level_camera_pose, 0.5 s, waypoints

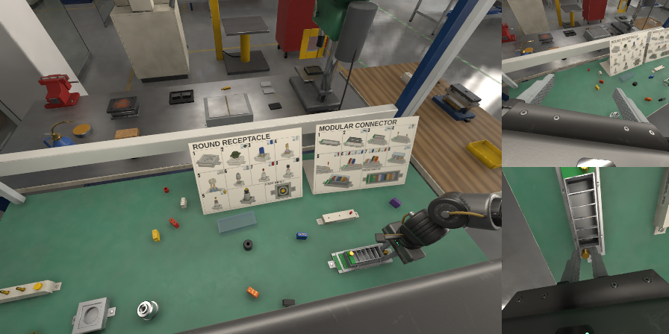R 458 762 234, 0 100 0, -25 0 97, 21. L -547 355 81, 26 49 83, 92 13 -36, 110. Base. Head -11 52. Camera 829, 0 79 62, 100 0 0
R614690309500600500475500597021 L363589270526549583592513464110 B500500500 E500500

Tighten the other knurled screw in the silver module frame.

R614690309500600500475500597009
